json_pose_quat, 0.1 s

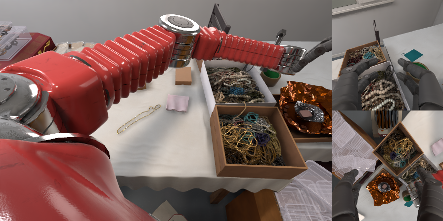R 544 3 320, 0 0 -100, 0 100 0, 126, tips 18 -74 147, 18 74 147, -18 74 147, -18 -74 147. L 802 237 155, 71 51 -48, 50 -85 -17, 44, tips 18 30 147, 18 -30 147, -18 -30 147, -18 30 147. Camera 98 54 544, 45 46 -77, 72 -70 0
{"right": {"position": [0.544, 0.003, 0.320], "rotation": [0.000, 0.000, -1.000, 0.000], "gripper": 0.126, "thumb": [0.018, -0.074, 0.147], "index": [0.018, 0.074, 0.147], "middle": [-0.018, 0.074, 0.147], "ring": [-0.018, -0.074, 0.147]}, "left": {"position": [0.802, 0.237, 0.155], "rotation": [0.203, -0.840, -0.183, -0.468], "gripper": 0.044, "thumb": [0.018, 0.030, 0.147], "index": [0.018, -0.030, 0.147], "middle": [-0.018, -0.030, 0.147], "ring": [-0.018, 0.030, 0.147]}}

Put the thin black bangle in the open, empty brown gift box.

{"right": {"position": [0.544, 0.003, 0.319]}, "left": {"position": [0.816, 0.226, 0.152], "rotation": [0.210, -0.824, -0.191, -0.491]}}
